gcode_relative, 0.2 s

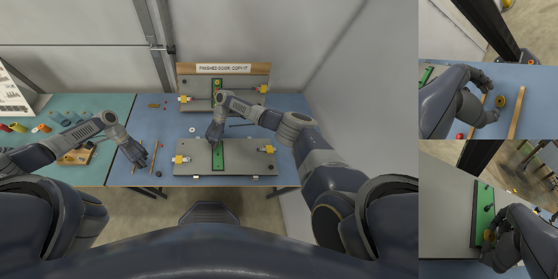R 448 -38 41, 0 0 -100, -93 38 0, 7, tips 18 31 106, 18 63 107, 6 44 69, -10 41 62, -21 40 56. L 347 336 45, 0 0 -100, 71 71 0, 37, tips 15 -21 124, 24 -73 125, 7 -73 125, -10 -40 66, -21 -39 60. Base. Head 0 60. Camera 101 2 692, 50 0 -87, 0 -100 0

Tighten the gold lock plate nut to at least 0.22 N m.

T1 G91 G1 X0.8 Y-0.4 Z-0.8 A-0.1 B-0.5 C-22.7 S0.0
T1 M100 (middle) 0.0 0.0 -2.6
T1 M100 (ring) 0.1 0.0 -2.5
T1 M100 (little) -0.5 -0.2 -1.6
T2 G91 G1 X0.0 Y0.0 Z0.0 A0.0 B0.0 C0.0 S37.0
